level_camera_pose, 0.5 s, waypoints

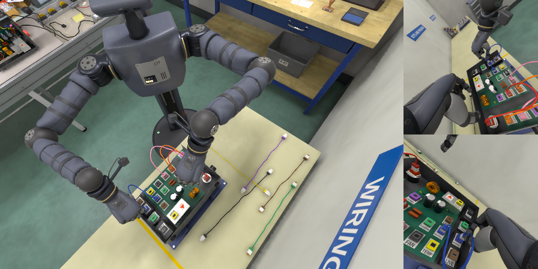R -284 715 49, 5 100 -7, 75 -8 -66, 0, tips 16 38 124, 17 54 125, 7 45 63, -10 43 56, -22 42 51. L -89 615 152, 5 100 -1, 56 -2 83, 32, tips 14 -14 124, 15 -79 126, 6 -43 74, -10 -40 66, -21 -39 59. Base. Camera 862, -7 90 43, 100 8 0
R429679262505600493575492434000t500500500i500500500m500500500r500500500l500500500 L478654288505600499556498583032t500500500i500500500m500500500r500500500l500500500 B500500500

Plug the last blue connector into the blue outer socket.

R428684262505600493575492434000t500509497i501490496 L504650302512599501531495595032m500500499l499500500
